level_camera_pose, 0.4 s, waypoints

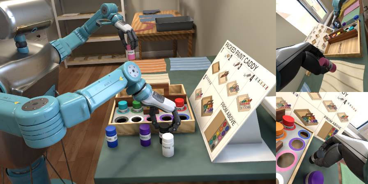R 57 451 681, 3 99 10, 97 0 -25, 32, tips 15 21 124, 21 68 126, 4 67 126. L -62 306 1177, 18 98 -11, -67 20 71, 30, tips 15 -22 125, 20 -67 125, 5 -67 125. Base. Camera 518, -3 42 90, 100 7 0
R514613420503599510597500475032t500500500i500500500m500500500 L485577544518598489433520571030t500500500i500500500m500500500 B500500500

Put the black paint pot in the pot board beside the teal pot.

R514613420503599510597500475015t501513498i499492498m500496499 L485577544518598489433520571015t502483496i500510497m500506498
